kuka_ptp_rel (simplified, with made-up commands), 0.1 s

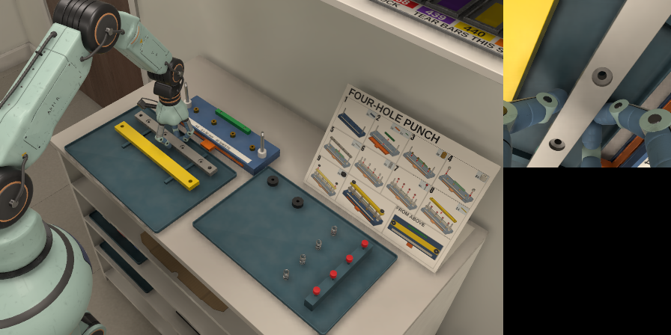R joints -16 53 88 -3 35 19, 533 159 23, 0 -1 -100, 100 -1 0, 20, tips 0 -28 147, 7 10 143, -9 11 142. Torso joints 319. Base. Camera -131 -816 1125, 49 48 -73, 70 -71 0

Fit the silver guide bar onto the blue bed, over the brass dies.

PTP_REL {A1 0.32, A2 1.33, A3 -2.91, A4 1.08, A5 3.91, A6 -1.28}
GRIP(4.9)
